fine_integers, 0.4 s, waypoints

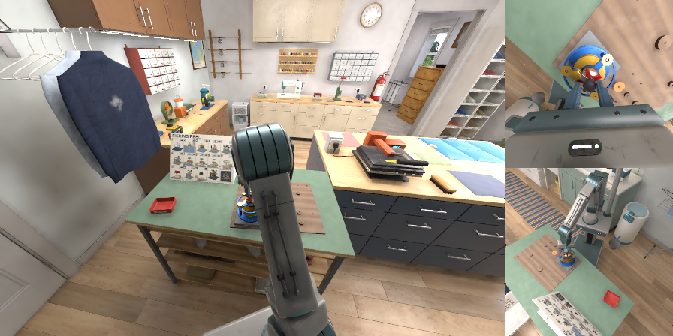R 567 -50 999, 0 0 -100, 46 -89 0, 30. Base. Camera 23 123 1540, 78 -26 -57, -31 -95 0
56709,-4997,99912,30519,7423,36,2968,0,0,0

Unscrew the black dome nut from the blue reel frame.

56718,-5031,99991,29095,11813,2,0,1,0,-4
